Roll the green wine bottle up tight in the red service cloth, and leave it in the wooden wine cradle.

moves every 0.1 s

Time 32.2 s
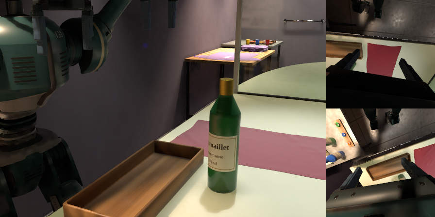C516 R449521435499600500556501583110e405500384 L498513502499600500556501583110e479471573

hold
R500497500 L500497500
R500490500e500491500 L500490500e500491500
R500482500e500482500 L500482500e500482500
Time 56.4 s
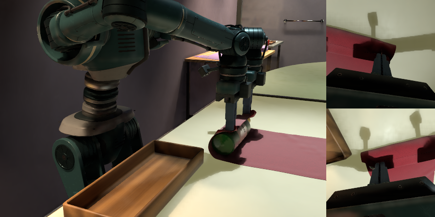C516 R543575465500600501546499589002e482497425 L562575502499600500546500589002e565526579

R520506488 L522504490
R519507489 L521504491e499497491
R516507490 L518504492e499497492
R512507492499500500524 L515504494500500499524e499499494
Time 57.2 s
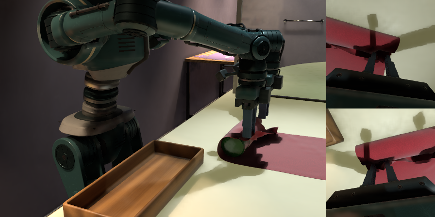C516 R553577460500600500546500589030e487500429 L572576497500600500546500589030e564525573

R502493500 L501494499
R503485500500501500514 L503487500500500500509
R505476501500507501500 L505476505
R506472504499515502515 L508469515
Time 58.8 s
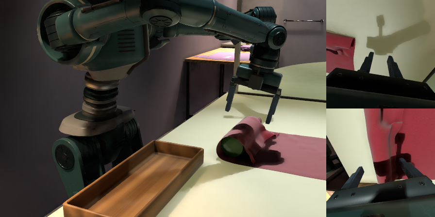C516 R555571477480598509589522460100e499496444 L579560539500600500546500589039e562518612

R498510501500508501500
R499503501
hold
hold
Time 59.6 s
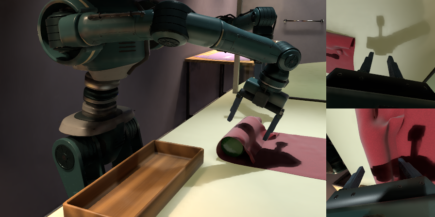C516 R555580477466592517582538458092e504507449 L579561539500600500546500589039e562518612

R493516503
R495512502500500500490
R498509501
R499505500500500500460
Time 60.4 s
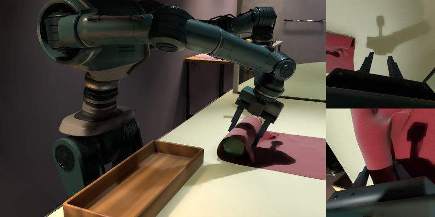C516 R553585478466592517582538458063e504510448 L579560539500600500546500589039e562518612

R497500502494500490490e492480489
R494500503490500481500
R491500505487500475500
R488499507486500473500
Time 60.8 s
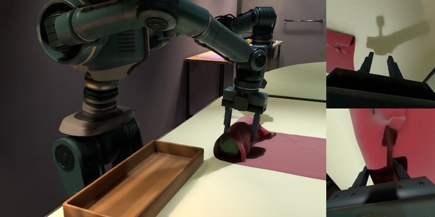C516 R550585479497600500589503454063e498497442 L579560539500600500546500589039e562518612

R485499509486499473500
R478499512487499475500e494466511
R471499516489500478500e498483508
R470498517495500488500e499501498
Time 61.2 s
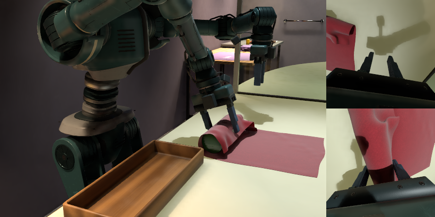C516 R540585484533593483583463459063e495484445 L579561539500600500546500589039e562518612

R471499517502500503500e497506491
R474500513509501517500
R476500512514501527500
R481500510517500532500
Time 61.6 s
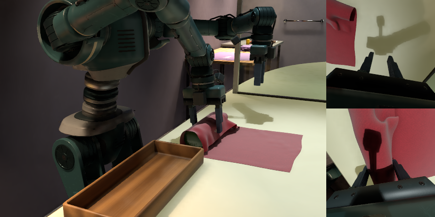C516 R529585490503600497589496454063e493488439 L579560539500600500546500589039e562518612

R485500508517500533500
R489499506516500529500
R493499504513500524512
R496499502508500514500
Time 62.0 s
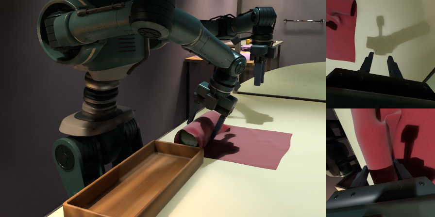C516 R525585492463591519581541459073e495501436 L579560539500600500546500589039e562518612

R499500501503500505500
hold
R500500500499500500513
R500498500497500495500
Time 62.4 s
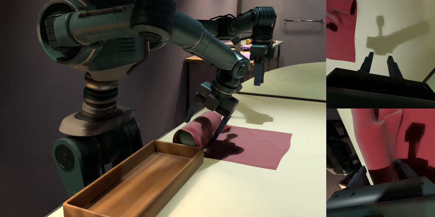C516 R525584492462591519581542459088e495503436 L579560539500600500546500589039e562518612

R501495499494500489518
R503494498489500481500
R504496498485500473507
R505498498483500468500
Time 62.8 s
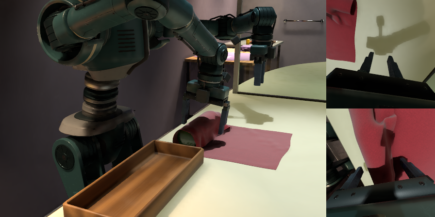C516 R526583491494600501589506454104e492492437 L579560539500600500546500589039e562518612

R507498497483499466500
R507501497489499475500
R506505498496500489500
R504506498
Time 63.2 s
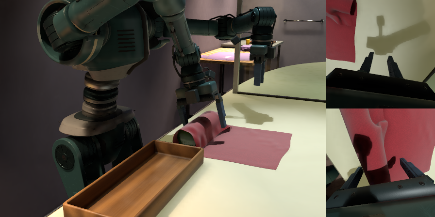C516 R529584490523597488586474456104e493482444 L579560539500600500546500589039e562518612

hold
hold
R502502499
R505503498
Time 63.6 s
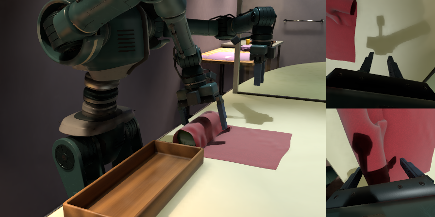C516 R530585490523597488586474456104e494483444 L579560539500600500546500589039e562518612

R508497496
R510490495
R510487495
R509488495
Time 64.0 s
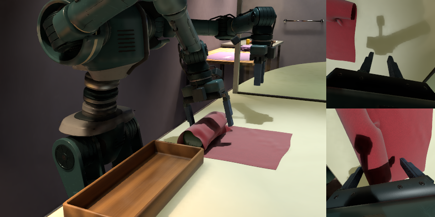C516 R533581488523597488586475456104e492482443 L579560539500600500546500589039e562518612

R510487495
R512487494
R514488493e497494500
R515488492
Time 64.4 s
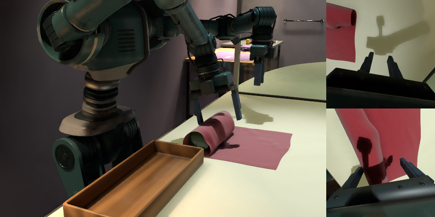C516 R539576485522597488586475456104e490480442 L579560539500600500546500589039e562518612

R517489491
R516491492
R504496498
R490502505
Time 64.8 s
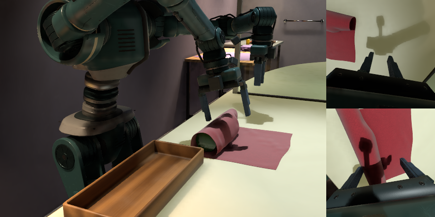C516 R543573483522597489586475456104e490479441 L579561539500600500546500589039e562518612

R488514506
R494525503
R500528500
R505523498
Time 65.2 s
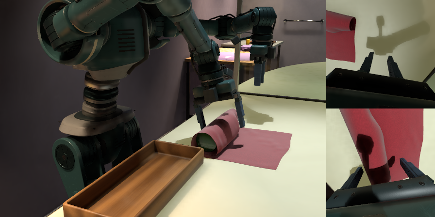C516 R541583484522597488586475456104e493483442 L579561539500600500546500589039e562518612

R510509495
R513496493
R512489493
R511487494e497493501
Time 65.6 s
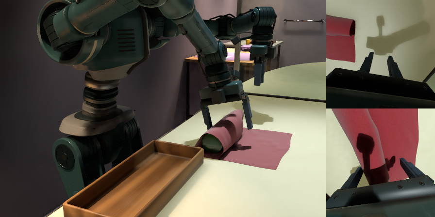C516 R546581482522597488586475456104e493485441 L579560539500600500546500589039e562518612

R511487495
R511487495
R513488493
R515488492
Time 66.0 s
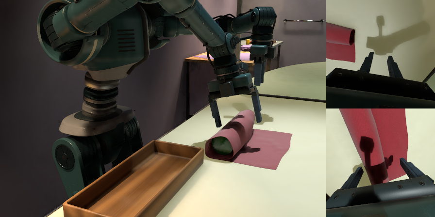C516 R551576479523597488586475456104e492483441 L579560539500600500546500589039e562518612

R517489491
R516491492
R503496498
R490502505
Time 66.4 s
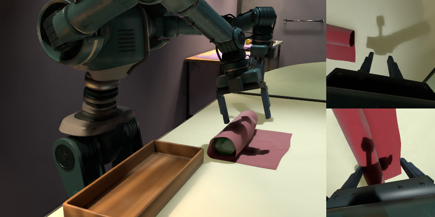C516 R555573477522597489586475456104e492484441 L579561539500600500546500589039e562518612

R489514506
R494525503
R500528500
R505523497
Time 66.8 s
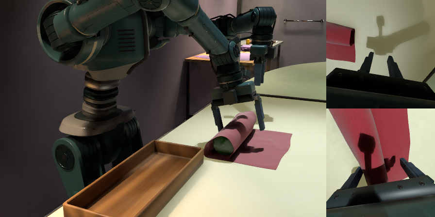C516 R553583478522597488586475456104e494487441 L579560539500600500546500589039e562518612

R511509494
R514496492
R514489493
R511488495
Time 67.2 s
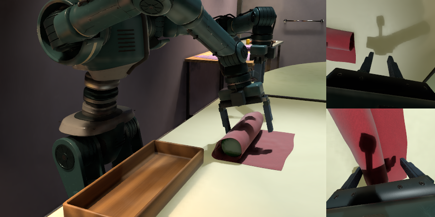C516 R558581476522597489586475456104e495489441 L579560539500600500546500589039e562518612

R511488494
R512488493
R514488492
R516488492e502497505
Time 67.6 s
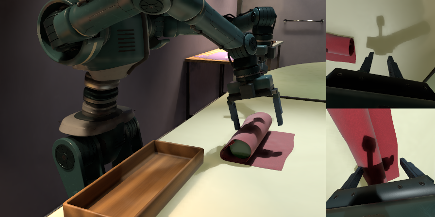C516 R563576473522597489586475456104e495489441 L579560539500600500546500589039e562518612

R517490492e503499505
R516491492
R503496498
R490502505
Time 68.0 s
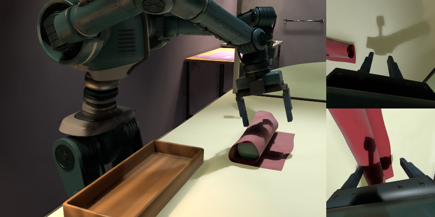C516 R567573471522597489586475456104e496489442 L579560539500600500546500589039e562518612

R488514506
R494525503
R500528501
R503522499
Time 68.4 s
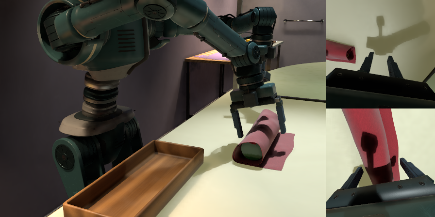C516 R565583472523597489586475456104e497492442 L579561539500600500546500589039e562518612

R502512498
R501503499
hold
hold
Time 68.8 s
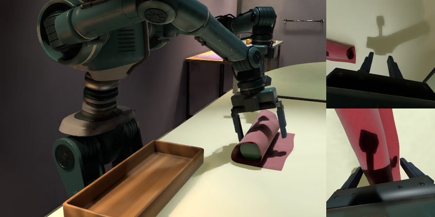C516 R565584472523597489586475456104e498494443 L579560539500600500546500589039e562518612

R504502498
R507502496
R509498495
R510491495
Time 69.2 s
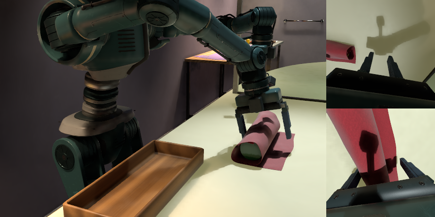C516 R568584470522597489586475456104e498495443 L579560539500600500546500589039e562518612

R510487495
R510486495
R511487494
R512488494
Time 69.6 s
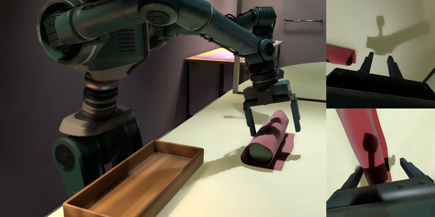C516 R573578468523597489586475456104e498495443 L579560539500600500546500589039e562518612

R513488494
R515488492
R517489491
R516491492
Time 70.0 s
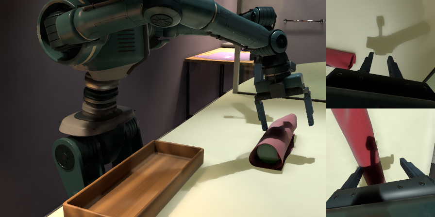C516 R580573465523597489586475456104e500496445 L579560539500600500546500589039e562518612

R503496499
R490503505
R489514505
R494525502
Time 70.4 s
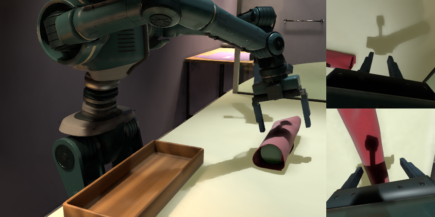C516 R577577466523597489586475456104e500496445 L578560539500600500546500589039e562518612

R500528500e505511504
R505523498e507511507
R510508495e506510506
R513496493e503507504
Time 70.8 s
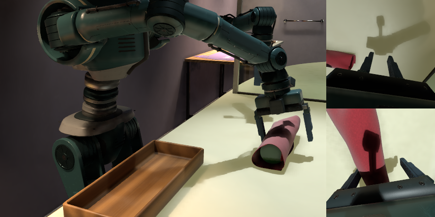C516 R580584464522597489586475456104e502501447 L579561539500600500546500589039e562518612

R513489493
R511488494499501500500
R510488495
R510488495
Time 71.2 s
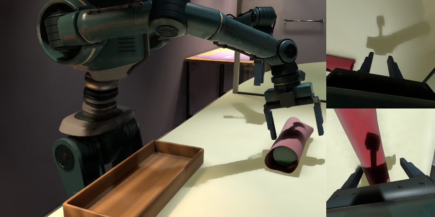C516 R585578462522597488586474456104e503502449 L579560539500600500546500589039e562518612

R511489494
R511491494
R511492494
R510493495
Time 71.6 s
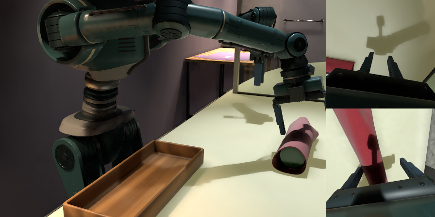C516 R590574459522597488586474456104e505503452 L579560539500600500546500589039e562518612

R510495495
R509496496
R507497496
R504498497
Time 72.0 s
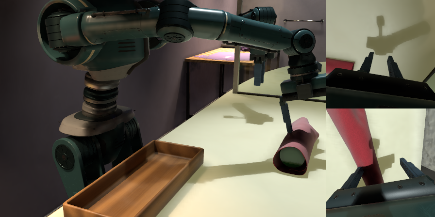C516 R593573458522597488586475456104e507505456 L579560539500600500546500589039e562518612

R496500502
R488504507
R487518506500500501500
R490529504501500501500
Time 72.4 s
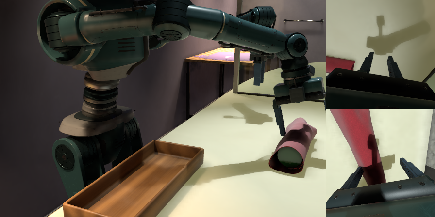C516 R589578460521597488586475456104e506504453 L578560539500600500546500589039e562518612

R495524503
R499508500
hold
R500500500
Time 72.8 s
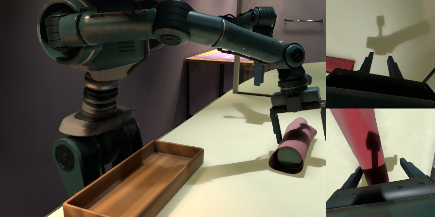C516 R588581460522597489586476456104e505507452 L579560539500600500546500589039e562518612

hold
R499501501500500500492
R493503504
R489506505499499499490
